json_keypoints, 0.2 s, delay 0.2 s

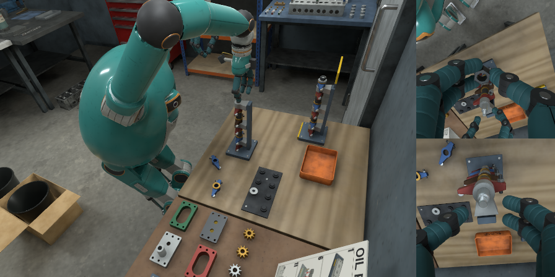R 423 -74 271, 0 0 -100, 39 92 -1, 38, tips 0 -28 146, 12 27 147, -12 27 147. L 295 58 371, -2 0 -100, 76 65 -1, 7, tips 0 12 145, 12 -12 146, -12 -14 147. Base. Camera 431 -844 780, -14 72 -68, 99 9 -10
{"right": {"points": [423.8, -73.1, 390.9, 412.0, -100.4, 271.0, 434.7, -46.8, 270.7], "thumb": [0.0, -28.2, 145.7], "index": [11.5, 27.0, 147.0], "middle": [-11.5, 27.1, 146.8]}, "left": {"points": [297.2, 57.6, 490.6, 305.3, 66.7, 370.4, 284.7, 49.1, 370.8], "thumb": [0.0, 11.6, 144.7], "index": [11.5, -11.6, 145.7], "middle": [-11.5, -13.5, 147.1]}, "base": [0.0, 0.0, 0.000]}

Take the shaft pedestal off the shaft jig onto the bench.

{"right": {"points": [422.4, -74.7, 381.2, 411.3, -101.1, 261.1, 433.8, -47.7, 261.3], "thumb": [0.0, -28.3, 145.6], "index": [11.5, 27.1, 146.9], "middle": [-11.5, 27.4, 146.7]}, "left": {"points": [297.0, 57.0, 490.8, 302.5, 63.8, 370.7, 287.2, 50.8, 370.9], "thumb": [0.0, 5.0, 141.9], "index": [11.5, -6.8, 143.8], "middle": [-11.5, -7.8, 145.2]}}
